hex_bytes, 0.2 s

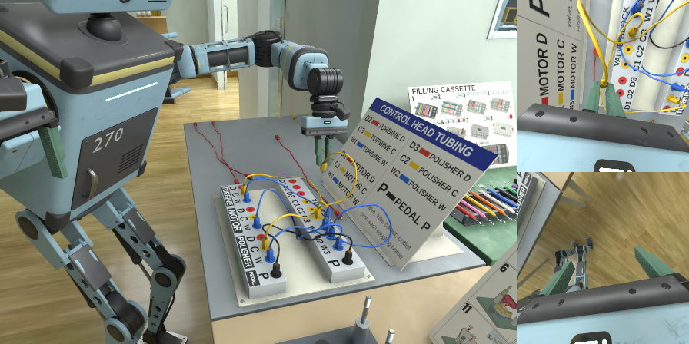R -299 213 353, 0 100 0, -37 0 -93, 110. L 178 391 806, 4 97 -23, -99 0 -15, 13. Base. Camera 525, 0 47 88, 100 -1 0

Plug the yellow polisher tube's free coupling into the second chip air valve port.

800800800800800800000A1A94C85D859AB776AFF0800800800
